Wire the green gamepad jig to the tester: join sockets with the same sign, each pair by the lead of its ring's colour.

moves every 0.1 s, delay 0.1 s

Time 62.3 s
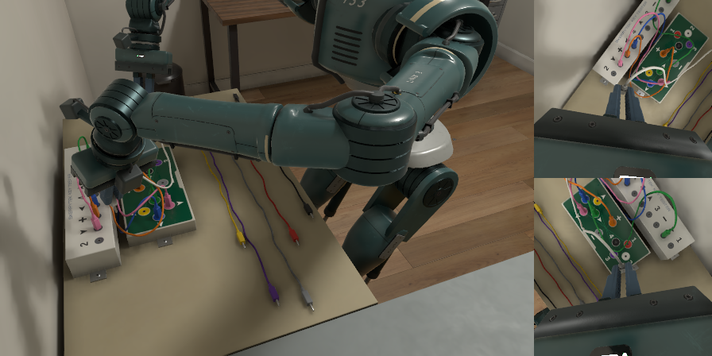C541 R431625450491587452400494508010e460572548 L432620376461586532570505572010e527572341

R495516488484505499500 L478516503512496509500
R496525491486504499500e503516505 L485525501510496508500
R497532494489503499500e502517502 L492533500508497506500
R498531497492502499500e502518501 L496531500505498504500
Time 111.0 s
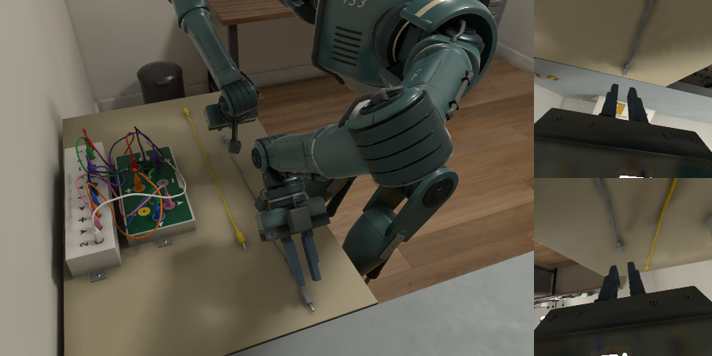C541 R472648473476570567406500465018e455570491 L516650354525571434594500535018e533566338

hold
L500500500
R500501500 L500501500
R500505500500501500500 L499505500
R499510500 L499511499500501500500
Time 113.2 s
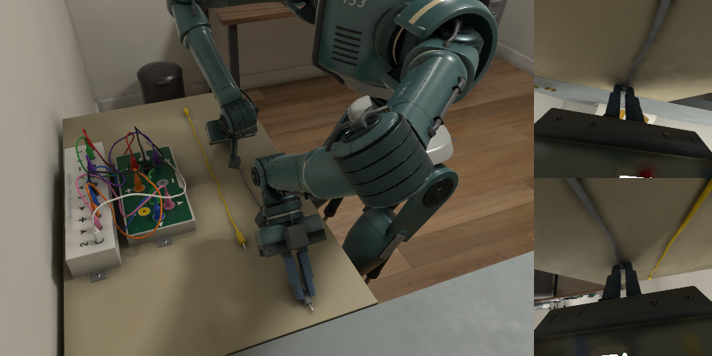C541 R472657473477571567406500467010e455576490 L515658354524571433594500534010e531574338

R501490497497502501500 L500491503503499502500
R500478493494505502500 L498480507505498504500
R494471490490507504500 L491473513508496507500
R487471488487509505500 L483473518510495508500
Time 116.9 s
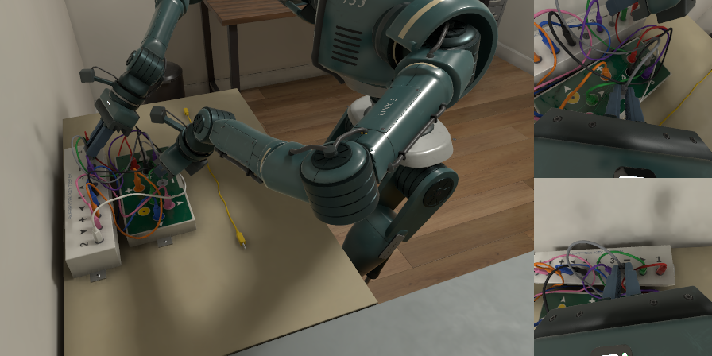C541 R404637431440571464449500586010e452577521 L443643423439571535549500587010e522588346

R499501501 L500501499
R498503501500501500500 L500502499
L500503499
R500503500 L500503500
R500504500 L500503500
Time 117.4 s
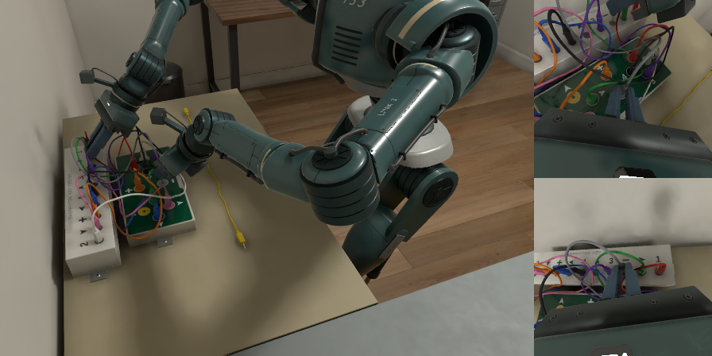C541 R404638431439571464450500586010e452577521 L443644423439571535549500587010e522589346

R500505500 L500504500
R501505500 L501505500
R501505500 L501506499500500500500
R501505500 L501506499
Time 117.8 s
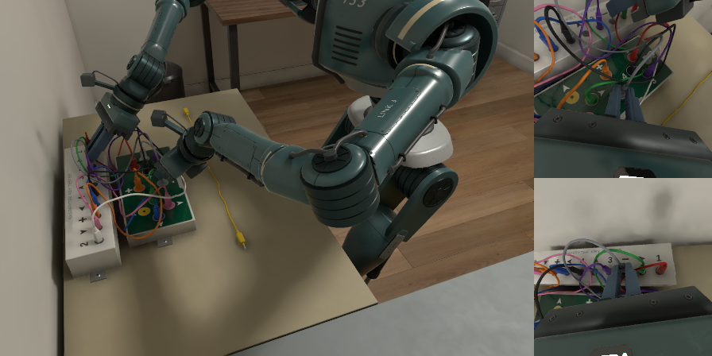C541 R404639431439571464450500586010e452579520 L443645423438570535550500587010e522590346

hold
hold
R501509501501500498500 L501508498499500498500
R502514501 L502513498
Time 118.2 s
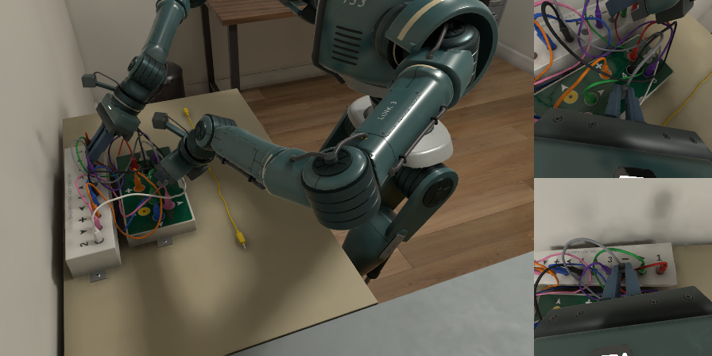C541 R404640431439570464450500586010e453579520 L443647423438570535550500587010e522591346

R502518501501500497500 L503516498499500497500
R503520502502500496500 L503519497498500496500
R503522502 L503519497
R503524502 L503521497498499495500
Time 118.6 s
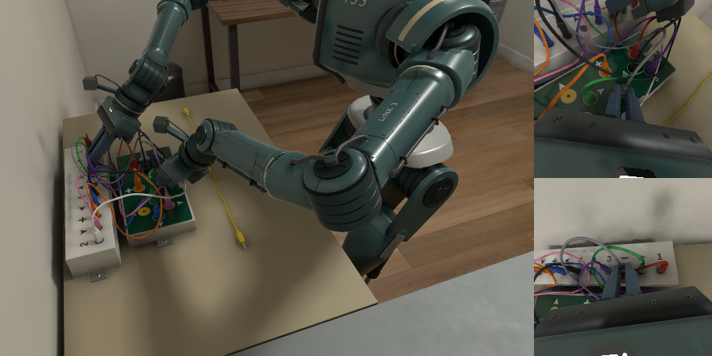C541 R404642431438570464450500586010e453581520 L443648423438570536550500587010e523592346

R503521502 L504522497
R503520502 L503521497
R502516501 L503517498498500495500
R502510501502499496500 L502511498498500496500
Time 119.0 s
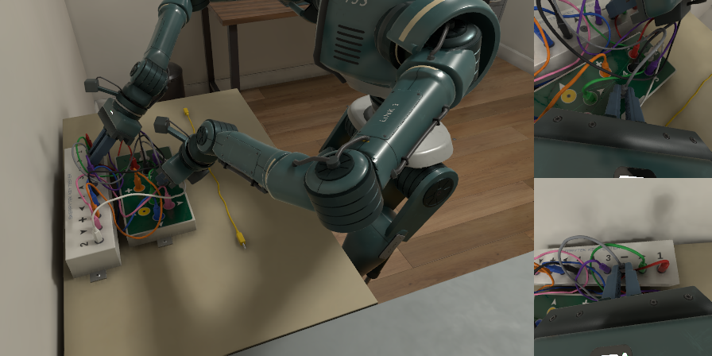C541 R404642431438569464450500586010e453581520 L443648423437569536550500587010e523593346

R501504500501499497500 L501505499499500497500e497495501
R500498500501500498500 L500500499
R500497500 L500498499499499498500
hold
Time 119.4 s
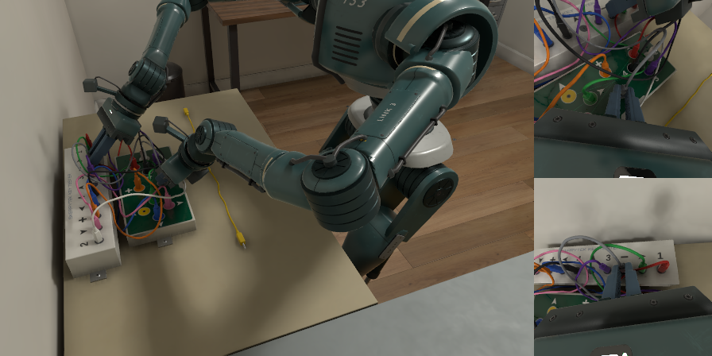C541 R404642431439571464449500586010e453581520 L443648423439571536550500587010e522591346

R500497500 L500498499500500500500
hold
hold
R500498500499500501510 L500499499500500500510
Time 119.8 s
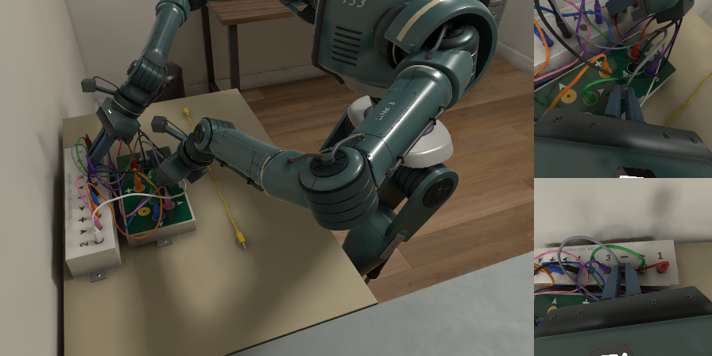C541 R404642431440572464449500586010e453581520 L443648423439571535550499587010e522591347

R500499499499500501508 L500500499500500501508
hold
hold
hold
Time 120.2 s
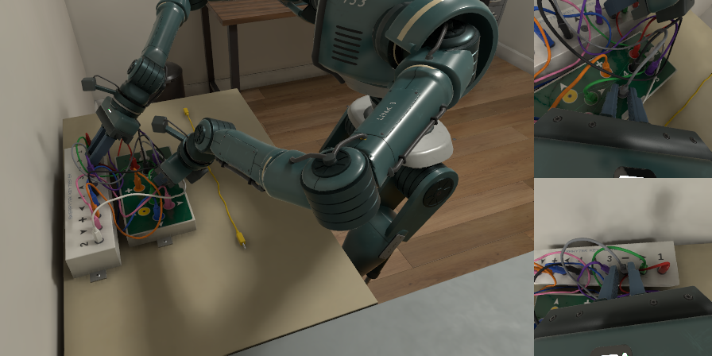C541 R404641430439571464449501586018e453581520 L443648423438570536550500587018e522591346

hold
hold
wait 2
R505492504e500491505 L505491497
R511482507501499499500 L511482494499500499500
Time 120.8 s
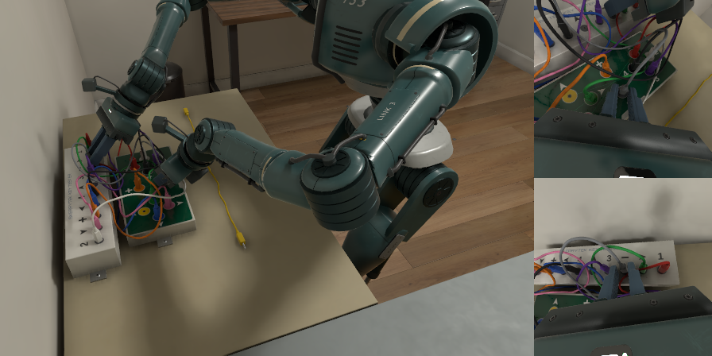C541 R404642431439571464449501586018e453579521 L443648423439570536550500587018e523590346

R515480512505497498500 L515480491496501496500
R515484517508494497500 L517484489492503493500
R513490521511492496500 L515490489491504491500
R513494523514491495500 L513495490490505491500
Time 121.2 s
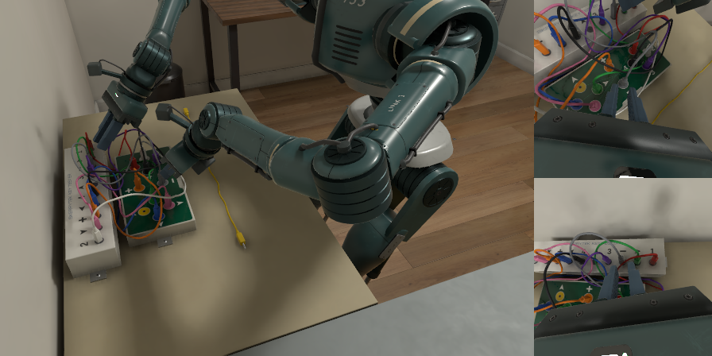C541 R410634436443575466445496584018e453573526 L449641419443576532552503586018e525583343

R512496523515490495500 L512497491490505491500
R512497523515490494500 L512497491490505491500e493480504
R512498523515490494500 L512497490489504490500
R512498523515490495500 L512497490489504490500
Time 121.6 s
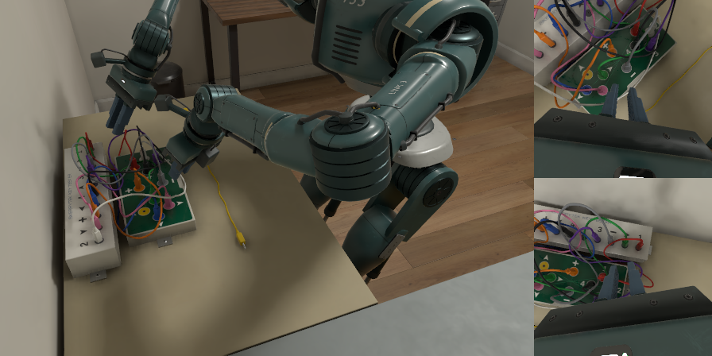C541 R416632447455586477431483570018e455565531 L455639414458588522559508580018e522573344

R511498523515490495500 L513498489489505490500
R511497523514490494500 L513497489488505490500
R512498524514490494500 L513498490489505490500
R512499525515490495500 L513498490489505490500
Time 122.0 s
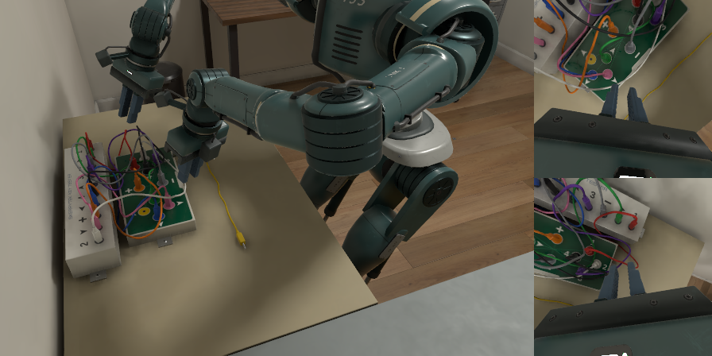C541 R421631458465593491420475554018e456561534 L461637410473596508566512574018e519567347

R512500525515490495500 L513498489489505490500
R511500525515491495500 L513499488489504490500
R512501525515491494500 L513500489489504490500
R512502525515490494500e502493500 L513500489489505490500
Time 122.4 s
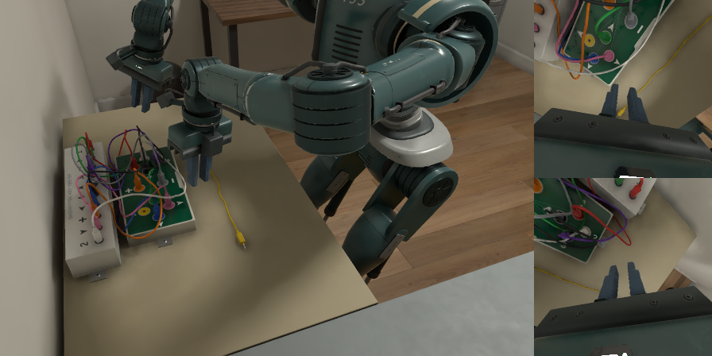C541 R426631468471596506412471537018e457559535 L466637405486599495573513567018e517565349

R512503526514490495500e503492502 L513500489489505490500
R512503526514490495500e502496502 L513500488489505491500e493491510
R512504527515490495500 L513500488489505491500
R512505527515490495500 L514501487488505490500
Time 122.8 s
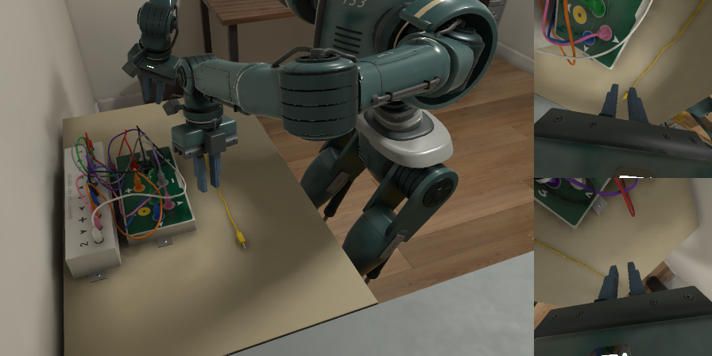C541 R432632481477594525405473514018e458557536 L473637400501597477580513558018e513561354

R512506527515490494500 L514502488489504490500
R512506527515491494500 L513503489489504490500
R512506527515490495500 L512503489490505491500
R512507527515490495500 L511504490490504491500
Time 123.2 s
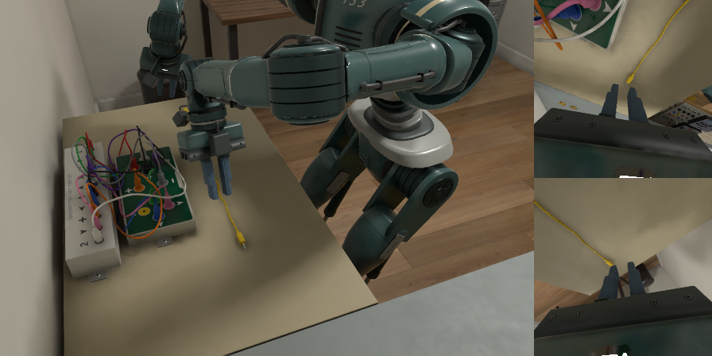C541 R437635493480588543402481494018e458557537 L479638394513591460586510550018e510560358

R511508526514490495500 L511504490490504492500
R510511524514490494500 L511506491490504492500
R508515519514491495500 L511512490489505490500
R506520514513492496500 L509518490489505490500
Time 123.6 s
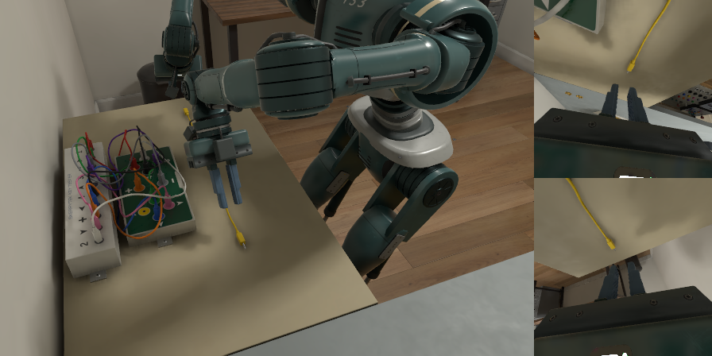C541 R442639504479578558403492476018e457559535 L483641390522581445590506544018e506563363

R503523508510493496500e493511483 L505522494491504492500
R501522503507495497500e494511483 L502521498494503494500
R500513500e496507487 L501512499
R500504499501499500500e498502495 L500504500499500500500
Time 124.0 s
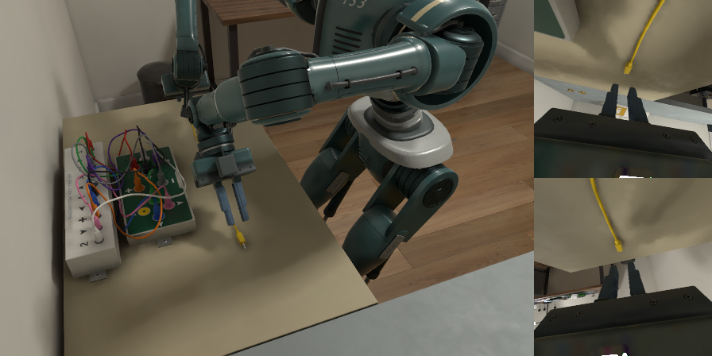C541 R443648507477570567406501466018e454563529 L486650388527571435592500538018e502569369

R500500500
hold
R500501500 L500501500
R501505499 L500505501500501500500
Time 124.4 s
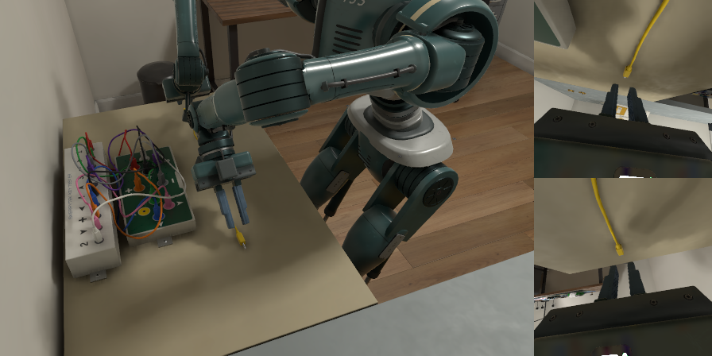C541 R443649507476570567406500466018e454564528 L485650388527571435592500538018e501569369

R501510499 L501510502
R501514500e499514501 L500514502500501500500
R501516500e499519502 L500516501
R500514500500501500500e499515501 L500514501
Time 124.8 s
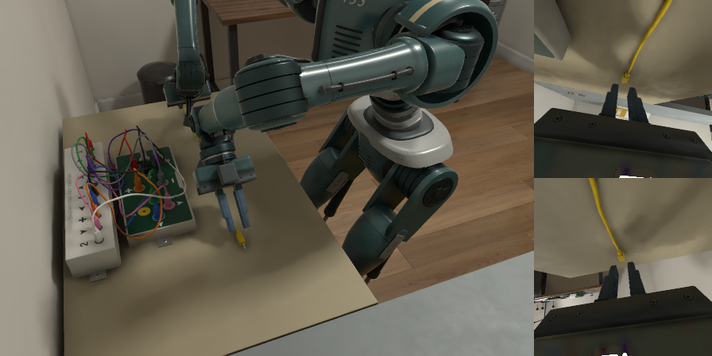C541 R443654507476570567406500466018e454569528 L486655388526571434593500537018e500573370

R500510500e499508498 L500511500
R501507500e500506500 L500507500
Re500503500 L500503500e498499501
Le498497502
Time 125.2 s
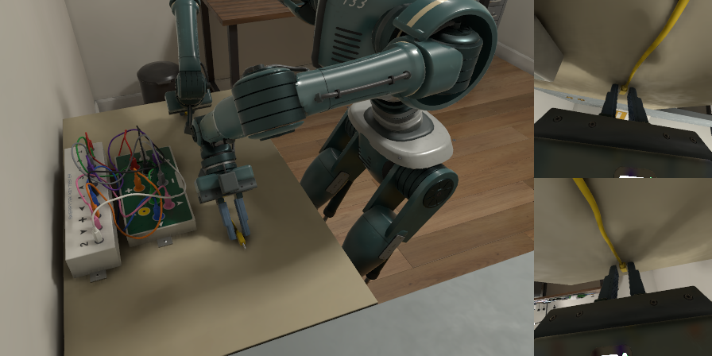C541 R443657506476570567406500467018e454572528 L486658388526570434593501537018e500575371

R499501500500500500482 L500502500500500500482
hold
hold
L500502500501500500500
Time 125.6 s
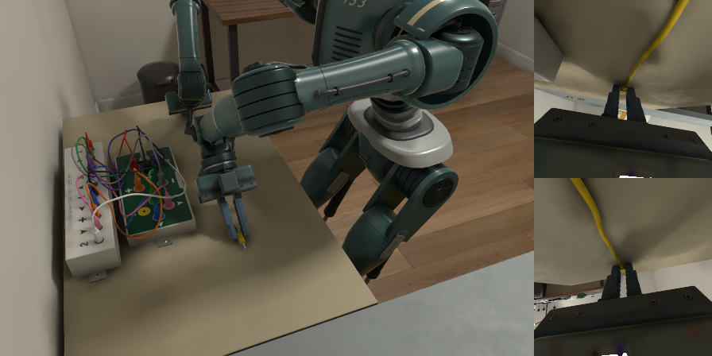C541 R443657506476570567406500467010e453572527 L486658389526570434593501537010e500575372

hold
hold
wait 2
R501489497496502500500 L498490503503499502500
R501477492493504501500 L496479506506497505500
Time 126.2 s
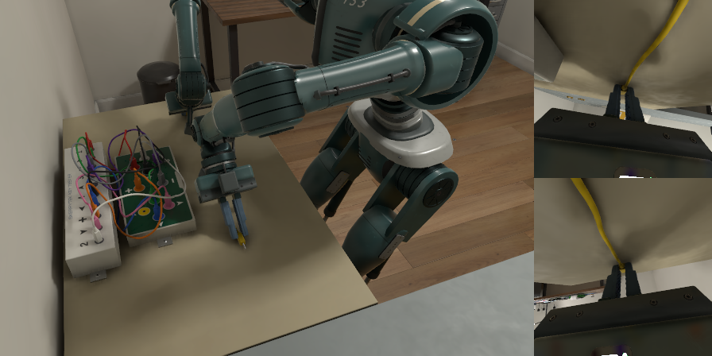C541 R443657506477571567406500467010e453572527 L486658389526571434593500537010e500575372

R498470483489506503500 L492472507508495508500
R494470475487508504500 L489472506510494510500
R490471469485509504500 L485474505511494511500
R488473467484510504500 L484477504511494511500
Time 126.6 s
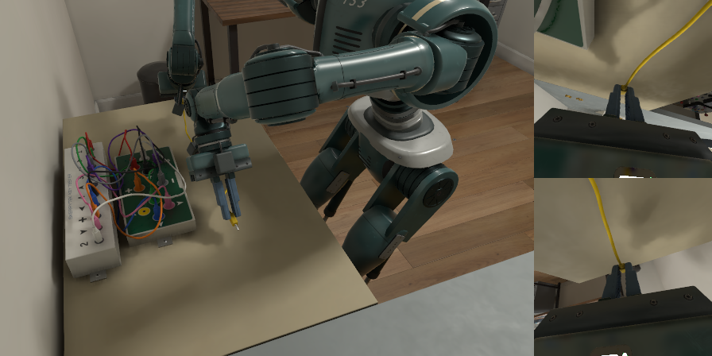C541 R441643496480582553403489480010e456564533 L480645392519584448589508546010e505564363

R487473466484510504500 L483478504510493511500
R487474466485509504500 L483478504510493511500
R487474466484509505500 L483478504511494512500
R487475466484510505500 L482479504511494512500
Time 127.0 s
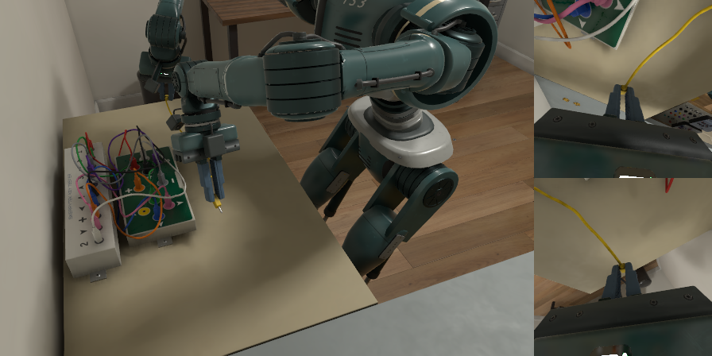C541 R436631481481592535402480498010e456560533 L473635394508593464581515556010e512559356

R487477465484510504500 L482481505511493511500
R487480465484509504500e500492493 L482483505511493511500
R487483465484509505500 L482486504511493512500
R487485466484509505500 L482488504511494512500
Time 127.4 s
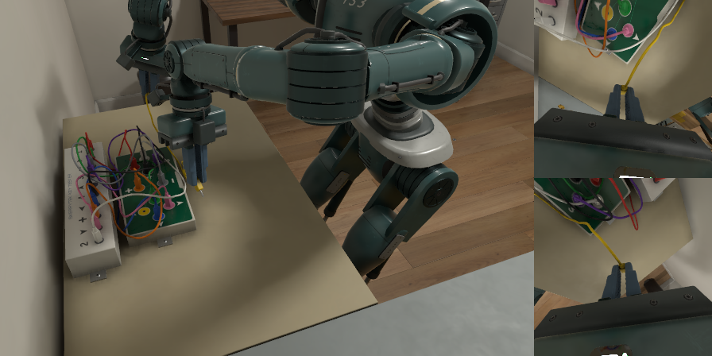C541 R430622465478596515405476518010e456557530 L465627396494598481572518567010e517557351

R487488466484509504500 L482490504511494512500
R486491466484509504500 L481492504511493512500
R486494466485510505500 L482496504512493511500
R487496466484510505500 L482498504512494511500
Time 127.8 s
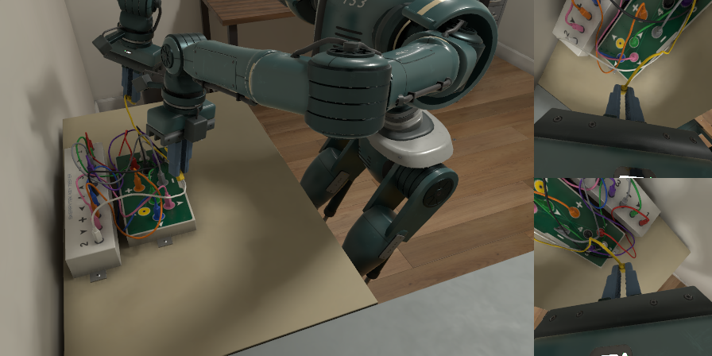C541 R424617450472596495410476537010e455558526 L457624398478597496562517577010e522559346

R487499466484509504500 L482500503511494512500
R487501466484509504500 L482501504511494512500
R486503467484509505500 L482504504511494511500
R486504467484509505500 L483505503510493511500
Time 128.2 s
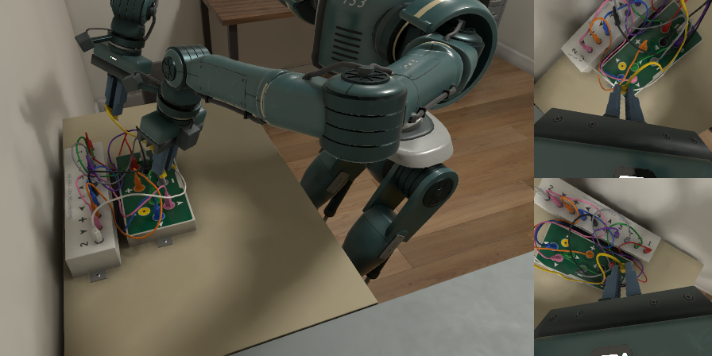C541 R418617435464590477418482555010e454562521 L449624399461591510551513585010e525565343

R486505467484509504500 L484506502509494511500
R487506467484509504500 L485507503509495510500
R488510470485509505500 L485510502510494510500
R489515474486508505500 L485514502510494510500e503516497
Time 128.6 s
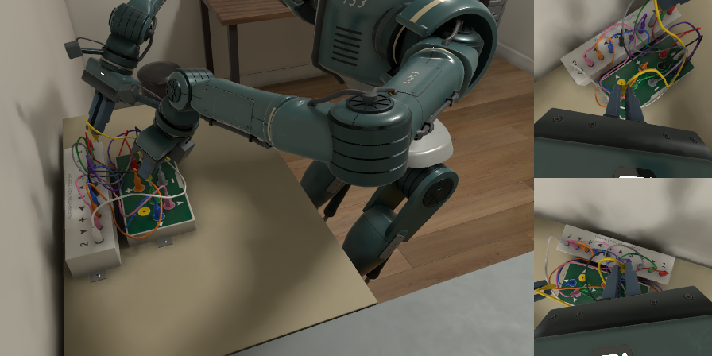C541 R412620421454580462428492569010e452568515 L442627400446582518541507591010e527571340

R493525483488507503500e499510493 L488524502509494510500e503521497
R496533491491505502500e499521496 L491532501508495509500
R498533496494504502500 L496532501506497506500
R500526499496503501500 L499526500503498503500
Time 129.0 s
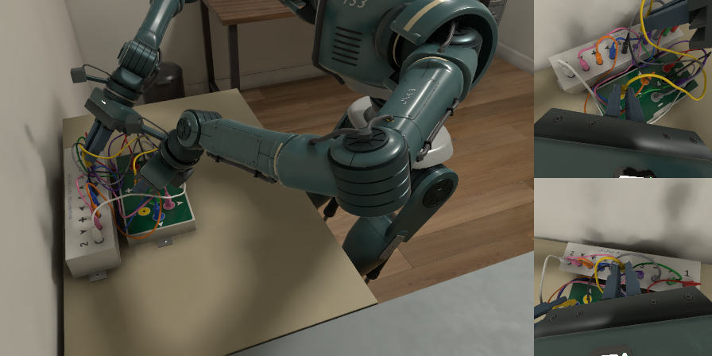C541 R410633415448572455434500575010e452577512 L438640401435572524535500594010e529582340

R501513500498501501500 L500514500501499502500
hold
hold
R499501501
R500501500
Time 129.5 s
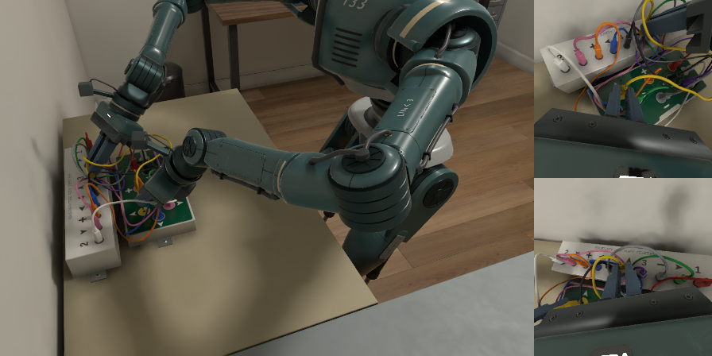C541 R410636415447571454435500576010e452580512 L438643401433571524534500594010e529585340

R502501497
R504501493
R504502493
R504502495
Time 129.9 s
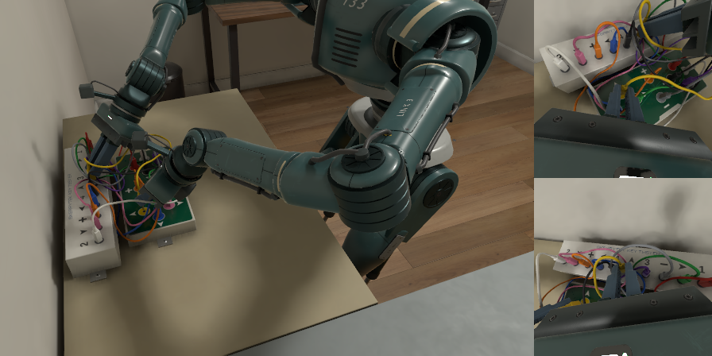C541 R411637413447571454435500576010e452580510 L438643401433571524534500594010e529585340

R502502498
hold
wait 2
R499500501
R497501503
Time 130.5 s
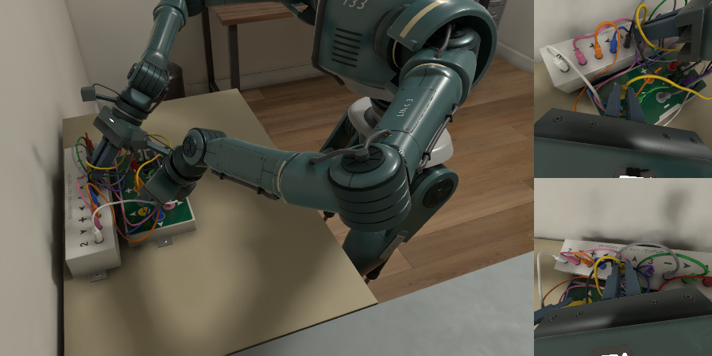C541 R412638413447571454435500576010e452581510 L438643401433571524534500594010e529585340

R496501505
R495500506
R496500505
R497500504
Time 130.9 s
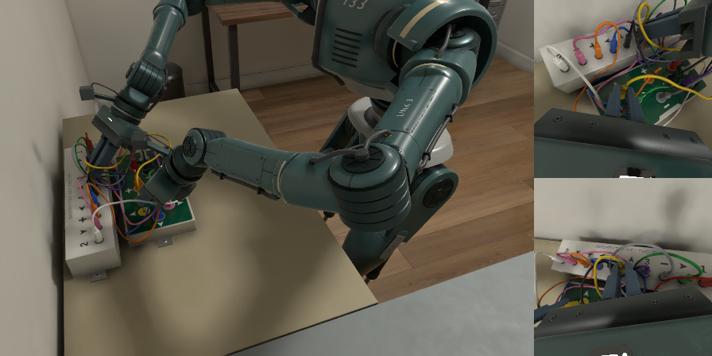C541 R410638415447571454435501576010e452581512 L438643401433571524534500594010e529585340

R498500502
R499500501
hold
hold
L500502501e499499501
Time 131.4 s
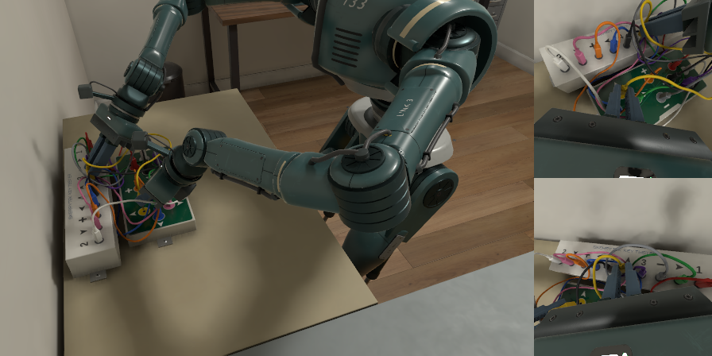C541 R409638415447571454435500576010e452581512 L438643401433571524534500594010e529585340

R499499500 L500503501e499499501
L500504501e499501501
L500504501e499503501
R500501500 L500504500e499502501
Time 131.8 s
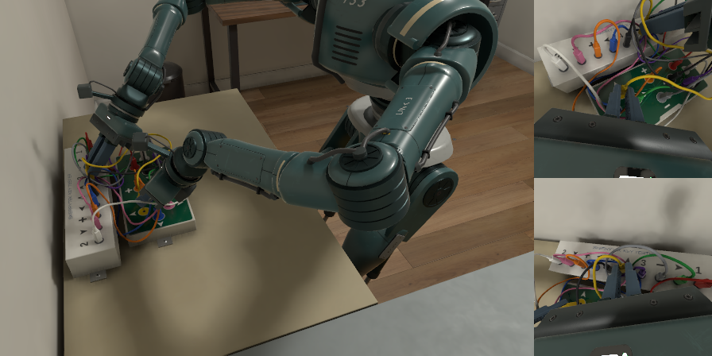C541 R409638415447571454435500576010e452580512 L438644401433571524534500594010e529585340

R500503501 L500506500
R500505501 L501507500
R500506500 L501507501
R500504500 L501507500
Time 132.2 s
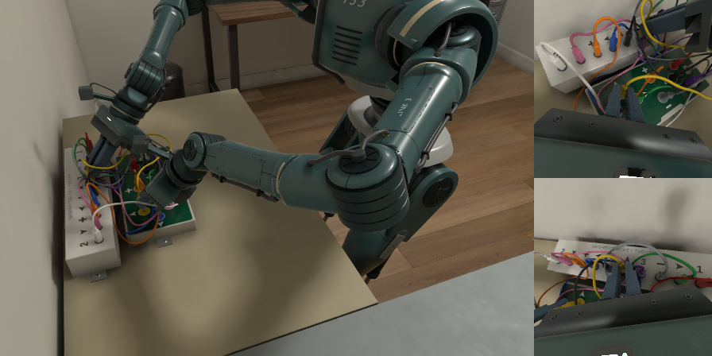C541 R409639415447571454435500576010e452581512 L438645401433570524534500594010e529586340

hold
hold
R501508501501500499500 L502511500
R501514501501500498500 L502517499499500498500
R501518501502500497500 L503521499499499496500
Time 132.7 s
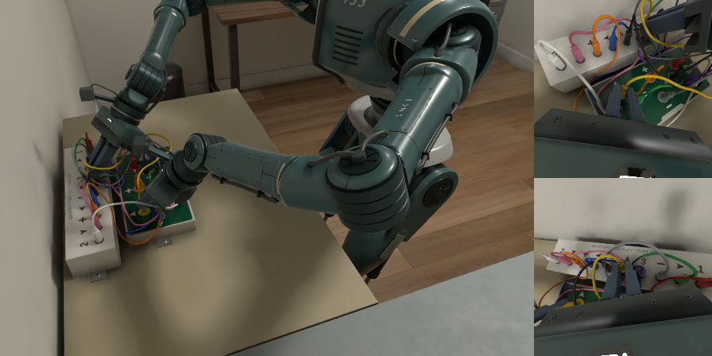C541 R409640415446570454435500576010e452582512 L438646401433570524534501594010e529587341

R502520502 L503524499
R502523502 L504526499499499496500
R502525502503501496500 L504527499
hold
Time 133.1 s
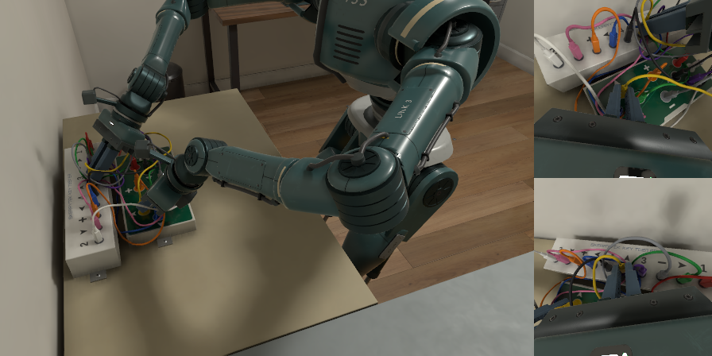C541 R409642415446570453435500576010e453584511 L437648401433570524534501594010e528588341

R502520502
R502515502503500496500 L503518499499500496500
R501510501502500496500e500498499 L502513500500500497500
R500503500502500497500e499493497 L501506500
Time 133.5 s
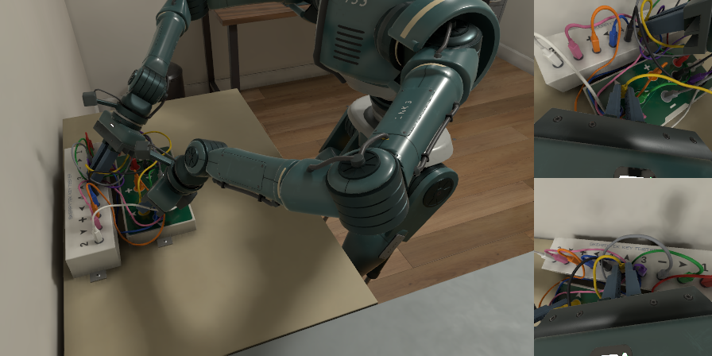C541 R409642415446570454435500576010e453584512 L437648401433570524534501594010e529588341

R499498500501500499500 L500500500500499499500e498495500
R499496500 L500499500e499496500
hold
hold
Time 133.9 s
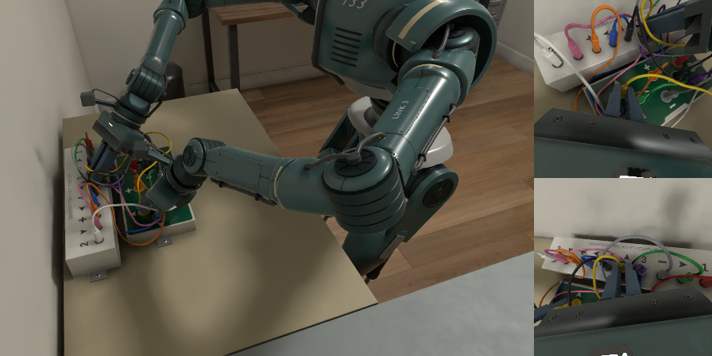C541 R409642415447571454435500576010e452582511 L437648401434571524534500594010e528587341

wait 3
L501499501
hold
hold
R500501500
R500506501500500500500
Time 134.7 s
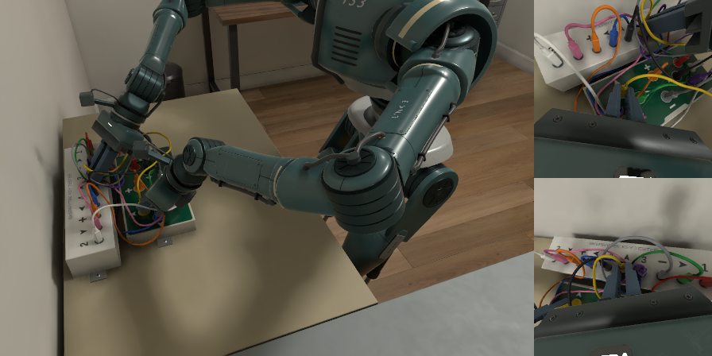C541 R409642415447572455435500576010e452582511 L437648401434571524534500594010e528587341

R501511501500500499500
R502516502501500498500
R502519502
R502521502503500497500
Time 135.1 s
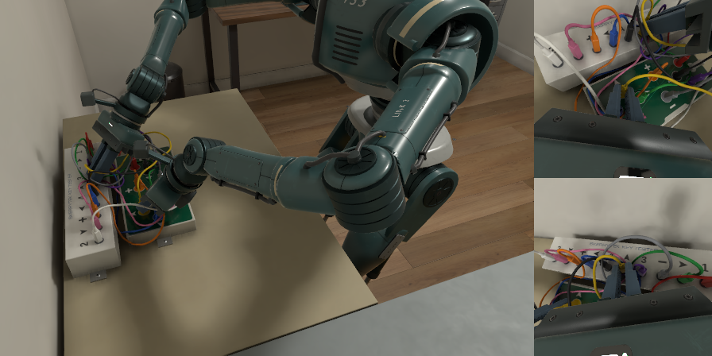C541 R409642415446571454435500576010e452583511 L437648401433571523533501594010e528587341

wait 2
R501517502502500497500
R501512501
R500507500501501498500
R499503500500501499500
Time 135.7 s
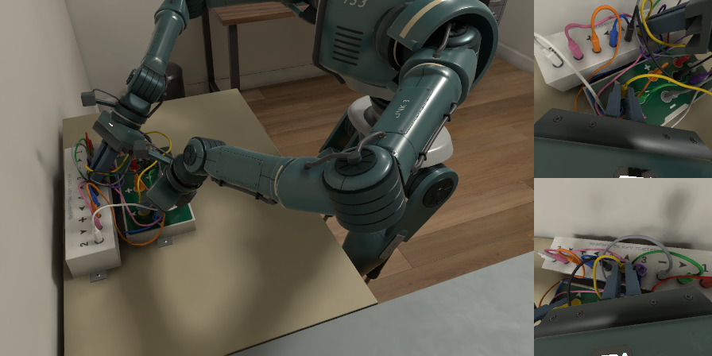C541 R409642415447571454435500576010e452583511 L437648401433571523534501594010e528587341

R499502500
hold
R499502500500500500500
hold
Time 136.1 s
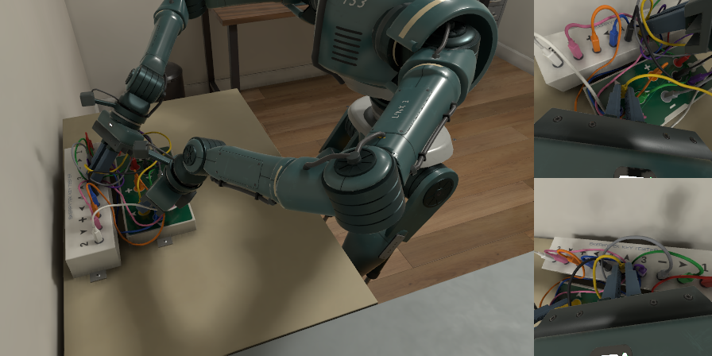C541 R409642415447571454435500576010e452583511 L437648401434571523534500594010e528587341

R499502500500500500510 L501499501501500500510
R500501500500500500508 L501499501501500500508
R501500500 L501501500
hold
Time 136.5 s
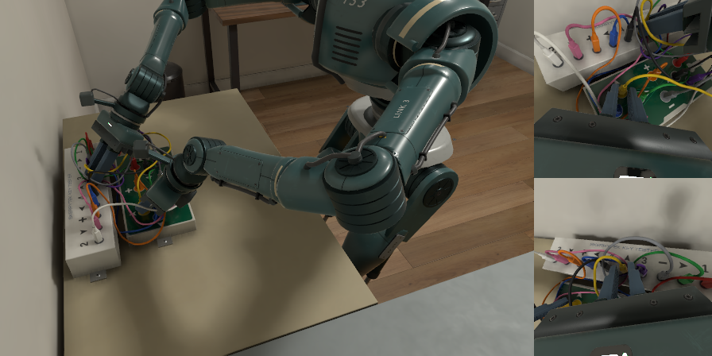C541 R409641415447571454435500576018e452582511 L438648401434571524534500594017e528587341

hold
hold
L500500501
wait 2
R504492504 L505491499
R509482509 L511482496
